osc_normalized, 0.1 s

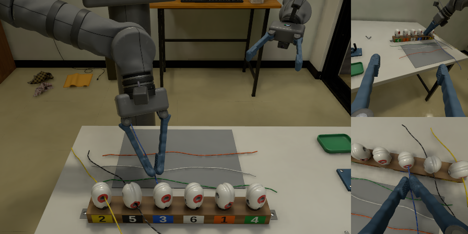R 686 -71 76, 49 3 -87, 5 -100 0, 0. L 444 334 161, 68 -68 -27, -71 -71 0, 124. Camera 1130 -154 520, -79 23 -57, 28 96 0

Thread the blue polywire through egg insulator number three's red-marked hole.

[0.038, 0.001, 0.004, 0.000, 0.000, 0.000, 1.00, 0.000, 0.000, 0.000, 0.000, 0.000, 0.000, -1.00]
